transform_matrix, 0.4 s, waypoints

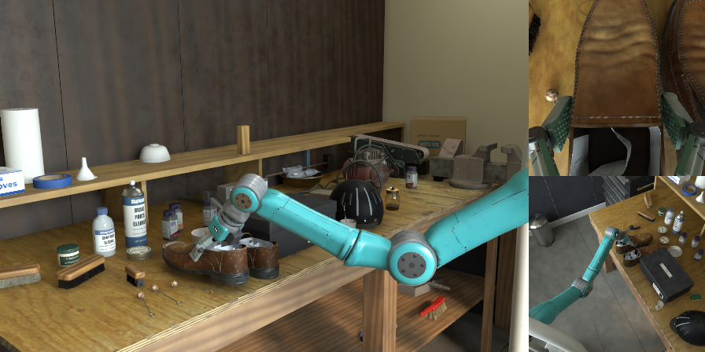R 1135 -278 72, 48 -44 -76, -68 -73 0, 82. Camera 1028 1082 534, -3 -98 -19, -100 4 -2
matrix: 0.554 -0.683 0.476 1.135 -0.521 -0.730 -0.442 -0.278 0.650 -0.003 -0.760 0.072; gripper: 0.082

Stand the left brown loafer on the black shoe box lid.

matrix: 0.523 -0.691 0.499 1.128 -0.512 -0.723 -0.464 -0.291 0.681 -0.013 -0.732 0.182; gripper: 0.072
